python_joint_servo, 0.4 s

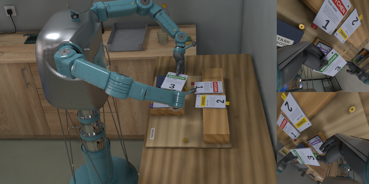R joints 94 37 -125 72 -16 55 -108, 489 -117 1020, -21 98 -5, 2 -4 -100, 21, tips 15 29 124, 21 65 125, 4 65 125. L joints 93 30 -126 71 -11 49 -109, 499 61 1017, -20 -98 -4, -6 -2 100, 0, tips 18 -40 122, 22 -55 123, 7 -53 124. Torso joints 400. Base. Camera 599 -1634 2138, -15 80 -58, 99 11 -10
right.servo_j([1.632, 0.648, -2.187, 1.260, -0.283, 0.968, -1.886])
right.gripper.move(0.021)
right.move_thumb(0.015, 0.029, 0.124)
right.move_index(0.021, 0.065, 0.125)
right.move_middle(0.004, 0.065, 0.125)
left.servo_j([1.624, 0.525, -2.205, 1.247, -0.200, 0.847, -1.911])
left.gripper.move(0.000)
left.move_thumb(0.018, -0.040, 0.122)
left.move_index(0.022, -0.055, 0.123)
left.move_middle(0.007, -0.053, 0.124)
torso.move(0.400)
base.move(0.000, 0.000, 0.000)

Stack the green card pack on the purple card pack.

left.servo_j([1.623, 0.517, -2.203, 1.234, -0.202, 0.866, -1.916])
left.move_thumb(0.018, -0.070, 0.105)
left.move_index(0.020, -0.037, 0.114)
left.move_middle(0.005, -0.042, 0.118)
